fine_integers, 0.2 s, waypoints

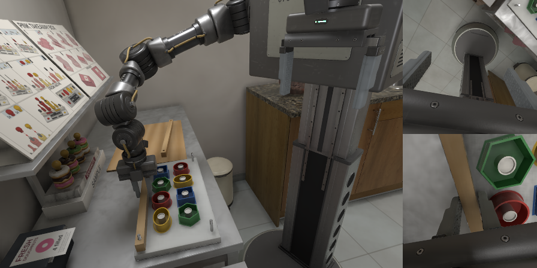R 527 -263 50, 0 0 -100, -89 46 0, 26. L 322 138 396, 0 0 -100, 0 -100 0, 110. Base. Camera 681 302 506, -52 -73 -44, -79 61 -8
52690,-26300,5038,-16240,26874,-4,2628,32158,13791,39583,-31407,-9,15,11000,0,0,0

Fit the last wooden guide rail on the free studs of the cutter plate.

51112,-28211,8557,-16312,26813,60,3428,32144,13800,39587,-31407,-10,9,11000,-6,-3,-6
